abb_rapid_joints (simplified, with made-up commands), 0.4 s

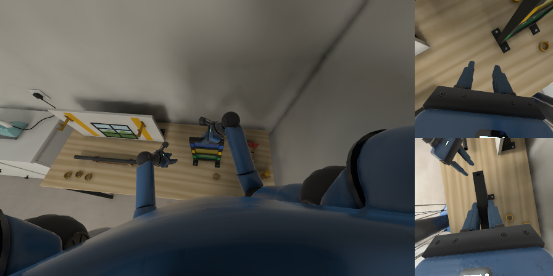R joints -9 2 113 28 -100 122, 457 -53 291, 13 49 -86, 97 -25 1, 22. L joints 4 -7 94 27 -72 116, 448 146 132, 29 -41 -87, -82 -57 0, 42. Torso joints 842. Base. Camera 92 -10 989, 47 -8 -88, -16 -99 0
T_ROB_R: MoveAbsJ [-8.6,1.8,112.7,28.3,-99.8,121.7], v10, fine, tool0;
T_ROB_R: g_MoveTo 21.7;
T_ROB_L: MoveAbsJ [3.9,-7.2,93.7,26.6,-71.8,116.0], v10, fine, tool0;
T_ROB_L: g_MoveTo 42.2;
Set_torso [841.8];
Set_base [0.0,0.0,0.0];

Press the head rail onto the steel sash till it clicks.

T_ROB_R: MoveAbsJ [-9.1,1.8,113.3,27.7,-100.5,122.4], v10, fine, tool0;
T_ROB_R: g_MoveTo 0.4;
T_ROB_L: MoveAbsJ [3.9,-7.3,93.7,26.6,-71.8,115.9], v10, fine, tool0;
